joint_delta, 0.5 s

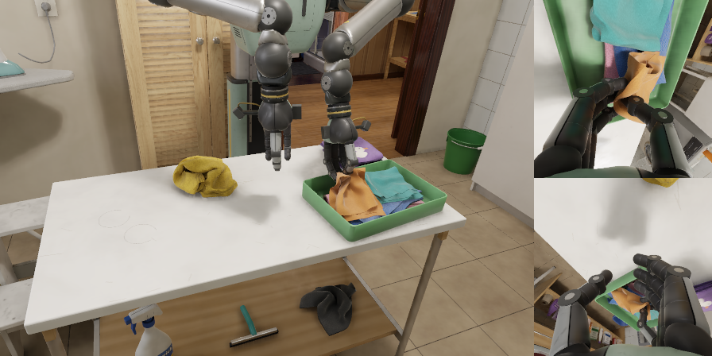R joints 103 37 -110 85 -75 12 -14, 606 -238 949, 4 7 -100, -89 46 0, 30, tips 0 -25 145, 23 23 146, 0 23 147, -23 23 147. L joints 96 -3 -114 73 -63 -9 -11, 635 -58 883, 37 0 -93, 93 2 37, 0, tips 0 5 143, 23 -2 144, 0 -13 148, -23 -3 144. Torso joints 733. Base. Camera 1327 -592 1374, -78 36 -51, 40 92 3

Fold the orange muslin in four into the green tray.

R500500500500500500500499t500500500i500500500m500500500r500500500 L489495499485497515492500t500493497i500500500m500511496r500501499 B500500500
